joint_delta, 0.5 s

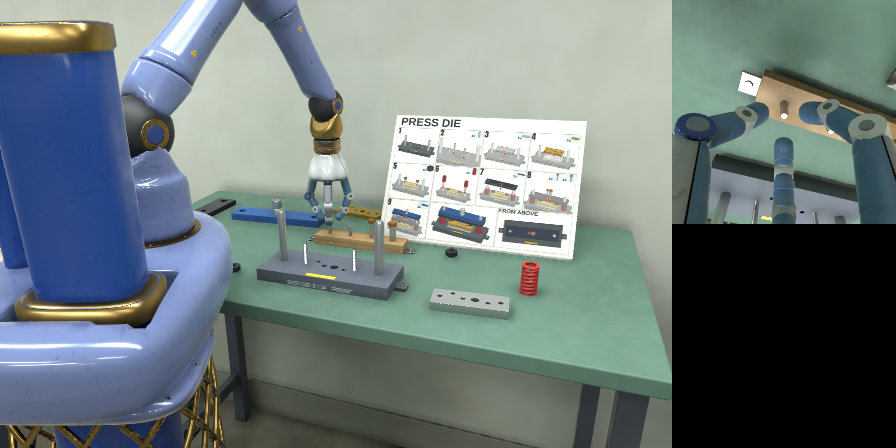R joints 40 37 -2 111 1 32 77, 383 -285 63, 0 0 -100, -50 -87 0, 30, tips 0 -23 147, 20 11 147, -20 11 147. Torso joints 583. Base. Camera -790 -335 469, 94 3 -34, 2 -100 -3

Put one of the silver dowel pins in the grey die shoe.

R500525500496502478497480t500510500i491495500m509495500
